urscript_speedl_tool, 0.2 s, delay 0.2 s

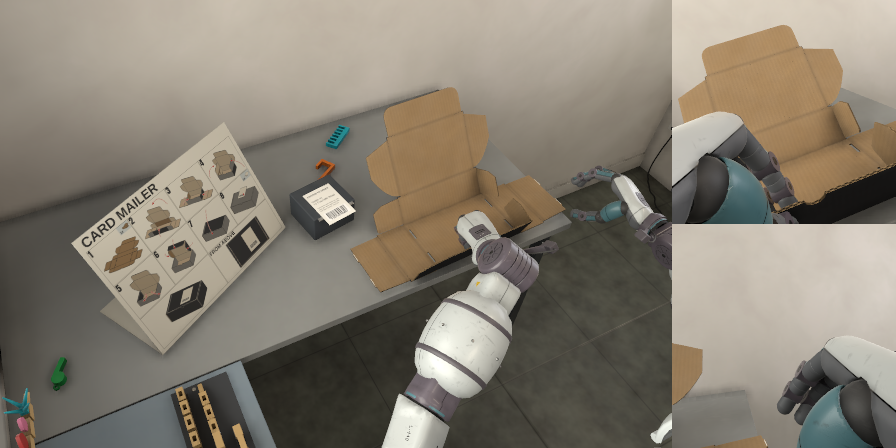R 591 1015 987, -65 58 49, 15 -53 83, 59, tips 21 18 153, 30 98 155, 6 98 154. L 319 1021 840, 16 92 36, 44 26 -86, 0, tips 22 -48 152, 31 -65 153, 5 -66 155. Base. Camera 1081, 0 75 66, 100 0 0

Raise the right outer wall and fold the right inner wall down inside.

speedl(in_tool([-0.005, -0.002, 0.011, 0.00, 0.00, 0.00]), a=5) # right
rq_move(128) # right
set_thumb([0.000, 0.000, 0.000]) # right
set_index([0.000, 0.000, 0.000]) # right
set_middle([0.000, 0.000, 0.000]) # right
speedl(in_tool([0.020, -0.037, -0.064, -0.24, 0.02, -0.08]), a=5) # left
rq_move(255) # left
set_thumb([0.000, 0.000, 0.000]) # left
set_index([0.000, 0.000, 0.000]) # left
set_middle([0.000, 0.000, 0.000]) # left
set_base([0.000, 0.000, 0.00])
